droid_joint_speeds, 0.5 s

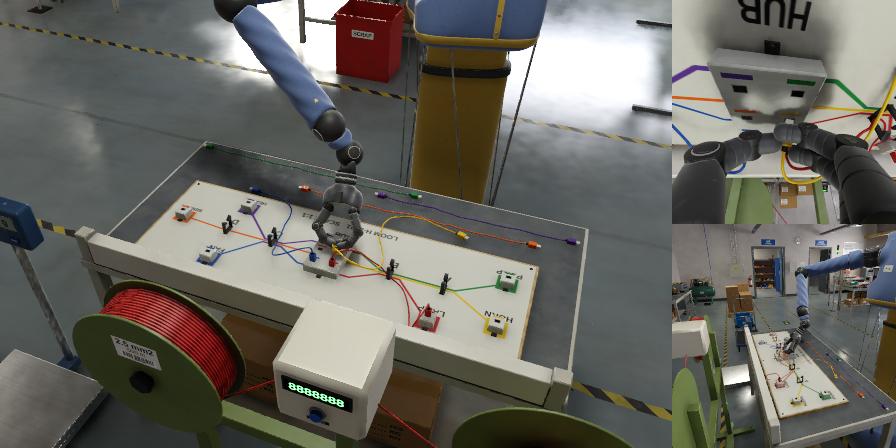R joints 73 56 -119 107 -13 -49 35, 766 -365 71, 64 -6 -76, 17 98 6, 0, tips 0 -13 160, 15 -2 157, -15 16 164. Torso joints 923. Base. Camera 1975 -198 1184, -76 -10 -64, -13 99 0

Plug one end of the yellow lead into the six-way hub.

[0.00, -0.06, -0.18, 0.02, 0.42, -0.21, -0.42, 1.00, 0.000, 0.000, 0.000, 0.000, 0.000, 0.000, 0.000, -0.001, -0.003, 0.001, 0.000, 0.000, 0.000]
